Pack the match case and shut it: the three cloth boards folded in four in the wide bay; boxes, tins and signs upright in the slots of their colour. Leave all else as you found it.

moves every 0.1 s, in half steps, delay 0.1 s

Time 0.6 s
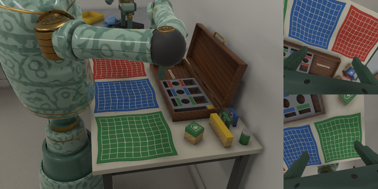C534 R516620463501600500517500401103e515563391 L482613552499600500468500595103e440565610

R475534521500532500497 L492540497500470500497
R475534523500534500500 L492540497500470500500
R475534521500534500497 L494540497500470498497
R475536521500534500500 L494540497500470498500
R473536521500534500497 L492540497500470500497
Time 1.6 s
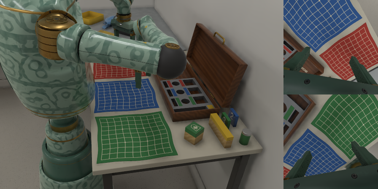C534 R504638474500600500458500409089e519579404 L479634551499600500424499565089e439577610

R475534521500534500497 L492540497500470498497
R475534521500532500500e495546526 L492540497500470500500
R475534521500532500497e495544526 L494538497500470500497
R475536521500534500500e492540527 L494540497500470500500
R475534521500534498497e492538527 L494540497500470498497
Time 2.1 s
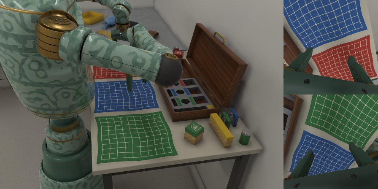C534 R497649480500600499430499428083e518591412 L478646550499600500408499539083e438584610

R475534521500534498500 L494540497500472498500
R475534521500534500497 L493538495500472500497
R475534523500534500500e492524527 L493540495498470500500
R475534521500534500497e494514528 L494540497498470500497
R473534521502532500500e494512528 L494540499500470498500
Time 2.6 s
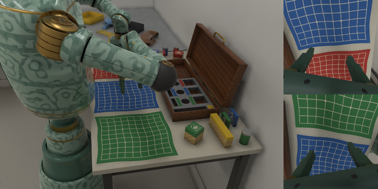C534 R491657486500600499413500450074e516598418 L476655549499600500401499516074e437590609

R475536521502532500497e494514528 L492540497500470498497
R477534521500532500500e494514529 L493538495500470500500
R477532519500532500500e492512529 L494536497500472500500
R480526518500526500500e493510523 L496530498500476500500
R486518512500518500500e496506518 L496520498500484500500
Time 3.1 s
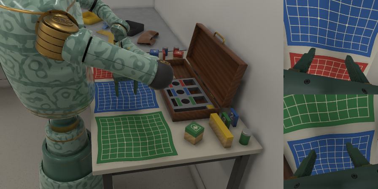C534 R485667492500600499402500479071e514602427 L475666548499600500401499487071e435597607

R491510505500510500500e499502510 L498510498500492500500
R496502501502504500503 L498504498500498500503
hold
R500498500500500500496 L498500500500500500496
R500500500
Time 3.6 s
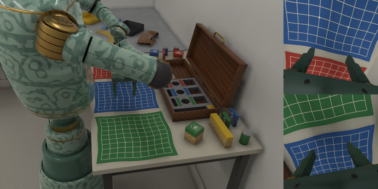C534 R484668492500600500401500484074e514602428 L475668548499600500401499484072e435598607

hold
hold
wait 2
R500504500 L500504500
R500512500 L500510500
R502524500 L500520500
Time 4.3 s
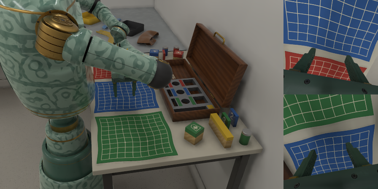C534 R484668492500600500401500484070e514602428 L475668548499600500401499484070e435598607

R504532501e496506501 L500528500
R504538501e499502506 L502536500
R504538501e498506504 L502538500
R504540501 L502536502
R504538501 L502536502
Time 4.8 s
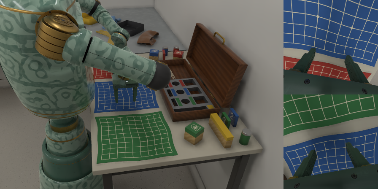C534 R485677493500600499401500483070e513604429 L475676548499600500401499484070e435602605

R504538501 L500536500
R504534502 L500534500
R500528502 L500526500
R500518500 L500516500
hold
